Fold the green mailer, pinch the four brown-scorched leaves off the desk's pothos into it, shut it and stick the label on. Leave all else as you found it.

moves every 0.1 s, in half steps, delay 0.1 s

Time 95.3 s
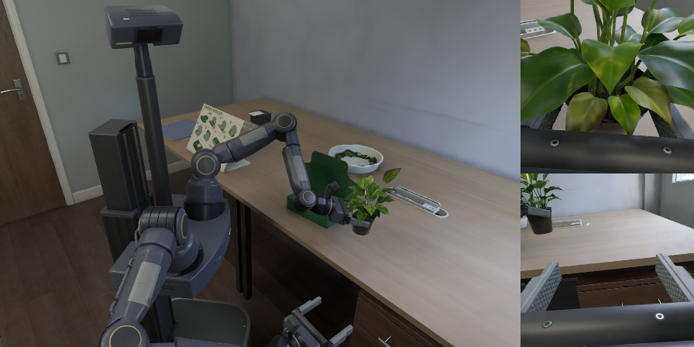C527 R550683405581497558558500419100e433654358 L597677505595530500500500400085e524612565

L503498466500510498500 B501488524
L505500466500510500500 B500488525
L505496466500510500500 B500488525
L503496466500510500500 B501488526
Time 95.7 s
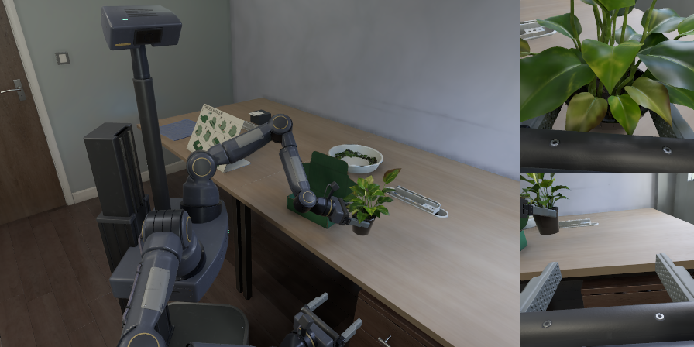C527 R556683409577497564564500423100e442654353 L597677505595530501500500400085e520613564

L503498464498510500500 B501488525
L505498464498510500500 B501488526
L503496464500510498500 B501488525
L503498466500510498500 B501488525
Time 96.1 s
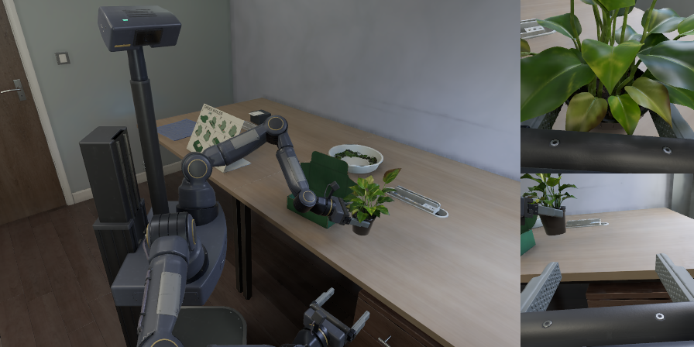C527 R562683414572497570570500428100e453654350 L597677505595530501501500400085e515614563

L505498466500512500500 B501488526
L503496464500512500500 B501488526
L503498464500510500500 B501488525
L503498466500510500500 B500488525
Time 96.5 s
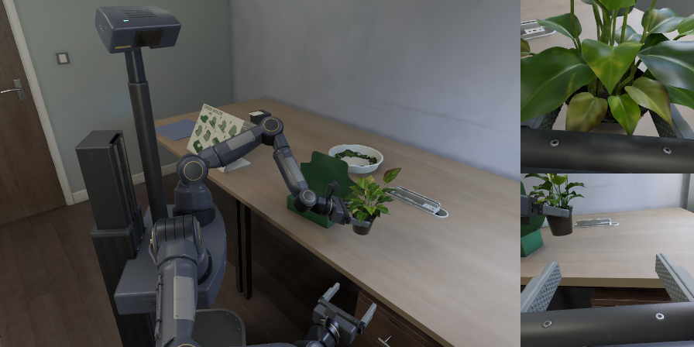C527 R568683420565497576576500435100e464654347 L597677505595530500500500400085e511615562

L503498466500510500500 B500488525
L503496466500510498500 B501488525
L505498464500510498500 B501488525
L505498466500510500500 B501488525
